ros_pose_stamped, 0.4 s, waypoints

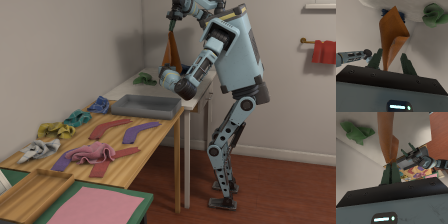R 444 -177 1195, 17 39 -90, -92 39 0, 4. L 415 -12 962, 18 -98 -5, 98 18 1, 51. Base. Camera -235 2115 1489, 28 -89 -36, -96 -29 -2
right_pose: {position: {x: 0.4438, y: -0.1768, z: 1.1948}, orientation: {x: -0.538, y: 0.814, z: 0.121, w: 0.183}}
right_gripper: {position: 0.0038}
left_pose: {position: {x: 0.4146, y: -0.0124, z: 0.9615}, orientation: {x: 0.465, y: 0.554, z: -0.441, w: 0.532}}
left_gripper: {position: 0.0508}
base: {forward: 0.0000, left: 0.0000, turn_left: 0.000}

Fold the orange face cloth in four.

right_pose: {position: {x: 0.4469, y: -0.1778, z: 1.1953}, orientation: {x: -0.588, y: 0.779, z: 0.132, w: 0.175}}
right_gripper: {position: 0.0000}
left_pose: {position: {x: 0.4118, y: -0.0193, z: 0.9611}, orientation: {x: 0.460, y: 0.558, z: -0.434, w: 0.537}}
